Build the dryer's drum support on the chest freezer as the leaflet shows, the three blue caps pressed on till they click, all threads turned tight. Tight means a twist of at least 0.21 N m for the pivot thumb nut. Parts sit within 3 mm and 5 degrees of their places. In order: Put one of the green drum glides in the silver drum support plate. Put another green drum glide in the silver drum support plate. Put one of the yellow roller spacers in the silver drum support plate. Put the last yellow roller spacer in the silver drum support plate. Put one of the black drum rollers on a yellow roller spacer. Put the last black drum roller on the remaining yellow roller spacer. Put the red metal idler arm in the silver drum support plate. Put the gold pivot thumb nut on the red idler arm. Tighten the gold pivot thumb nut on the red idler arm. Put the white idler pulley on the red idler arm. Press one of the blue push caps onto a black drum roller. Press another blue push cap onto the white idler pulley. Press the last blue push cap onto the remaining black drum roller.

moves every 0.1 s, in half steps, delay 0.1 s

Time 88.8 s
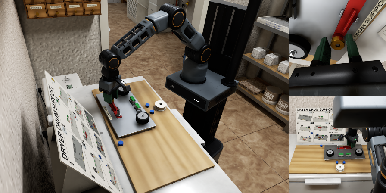C535 R471649454499600499458499409035e536565498

R500500500502388501500
R500500500502386501500
R500500500500386500500
R500500500500386500500
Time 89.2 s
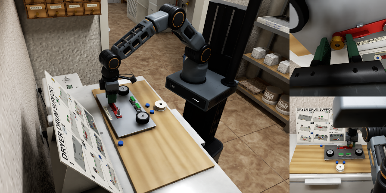C535 R471649454499600500540500409035e536566498

R500500500500386500500
R500500500500386500500
R500500500500386500500
R500500500500386500500
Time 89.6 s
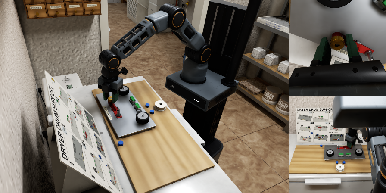C535 R471649454499600500595500470035e536566498

R500498500500386500500
R500500500500386500500
R500500500500386500500
R500500500500386500500
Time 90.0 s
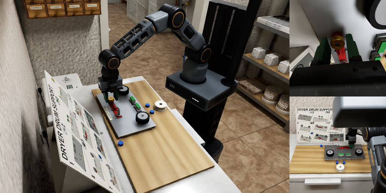C535 R471649454500600500586500552035e535566498

R500498500499386502500
R500500500499386502500
R500500500500386500500
R500500500500386500500
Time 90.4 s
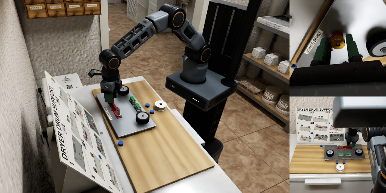C535 R471649454499600500518500598035e536565498

R500500500500394500482
R500500500500434500500
R500500500500476500500
hold
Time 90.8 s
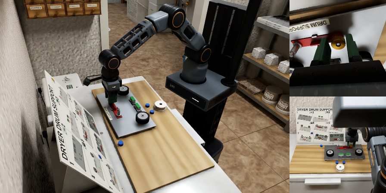C535 R471649454500600500458500591034e535566498

hold
hold
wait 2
R501500498500544500500
R501500498500588500500
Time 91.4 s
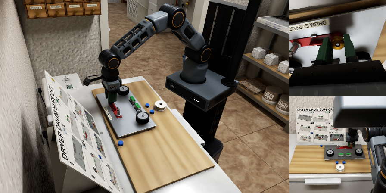C535 R471649454500600500458500591026e535566498

R501500498500606500500
R500500500500608500500
R500500500500608500500
R500500500500608500500
